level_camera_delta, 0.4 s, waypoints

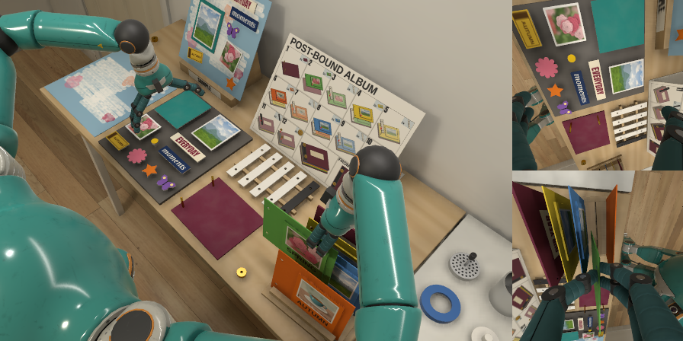R 131 742 410, -21 98 2, -65 -12 -75, 0, tips 0 -6 145, 12 7 146, -12 6 146. L -216 793 811, 18 98 5, 86 -19 48, 126, tips 0 94 133, 12 -93 134, -12 -93 134. Base. Camera 963, 0 79 62, 100 -1 0

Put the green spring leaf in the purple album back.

R419483574494508512501t500530479i500476487m500477487 L506497492501502498500t500500500i500500499m500500499 B500500500
